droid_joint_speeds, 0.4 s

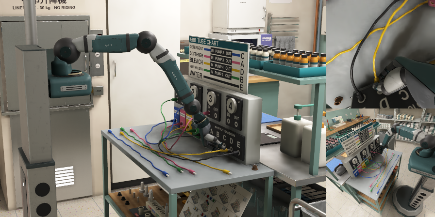R joints 20 78 73 -2 -136, 686 -269 54, 60 -66 -45, 3 58 -82, 3, tips 16 34 125, 16 59 126, 7 45 62. Torso joints 880. Camera -388 -2023 707, 40 89 -22, 91 -41 0

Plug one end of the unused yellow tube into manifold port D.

[-0.01, 0.03, -0.04, -0.02, -0.11, 1.00, 0.000, 0.000, 0.000, 0.000, 0.000, 0.000, 0.000, 0.000, 0.000, 0.000]
